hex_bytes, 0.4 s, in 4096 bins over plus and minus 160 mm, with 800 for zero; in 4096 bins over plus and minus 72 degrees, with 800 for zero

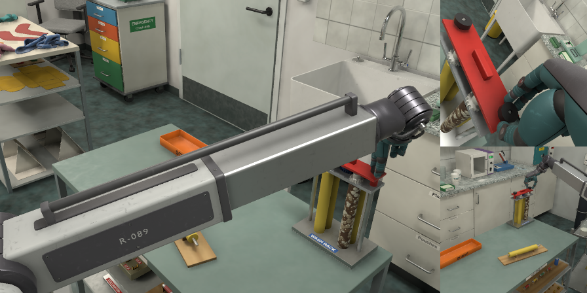R 379 544 878, 0 100 0, 28 0 96, 24, tips 16 27 122, 24 67 123, 7 66 123, -8 28 66, -17 31 57. Base. Camera 818, 1 49 87, 100 -2 0

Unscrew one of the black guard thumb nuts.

80F7F67FC802808CD4A227FE7C68007FF8397FF8008437FE7F281B87C7EB80C866800800800
